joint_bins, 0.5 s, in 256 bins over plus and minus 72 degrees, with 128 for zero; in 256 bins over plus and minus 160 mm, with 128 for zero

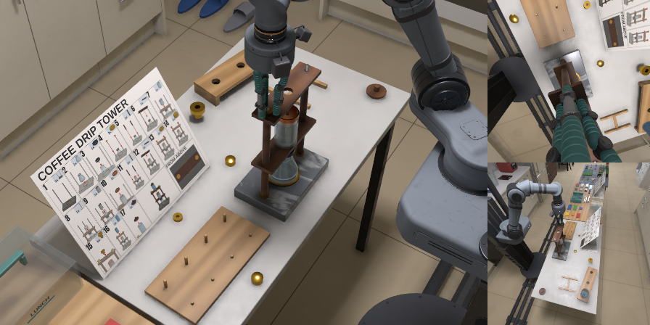R joints 30 -65 19 87 -26 89 -104, 490 129 325, 0 0 -100, 92 39 0, 22. Torso joints 770. Base. Camera -72 1065 1369, 37 -56 -74, -83 -55 0

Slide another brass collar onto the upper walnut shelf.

128 128 128 128 128 128 128 80 128 128 128 128
